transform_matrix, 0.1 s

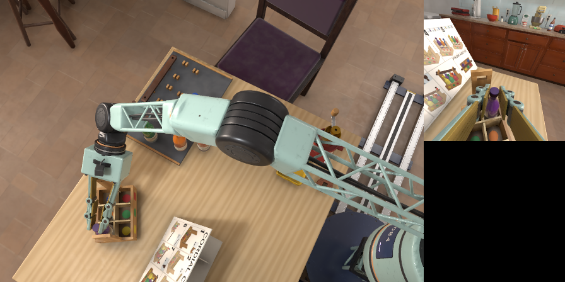R 954 433 165, -22 81 -54, 97 26 0, 24. Base. Camera 585 357 1276, 17 -28 -94, -86 -51 0
matrix: -0.140 0.966 -0.218 0.954 0.522 0.259 0.812 0.433 0.841 0.000 -0.541 0.165; gripper: 0.024
base: 0.000 0.000 0.000

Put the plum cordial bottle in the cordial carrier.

gripper: 0.034
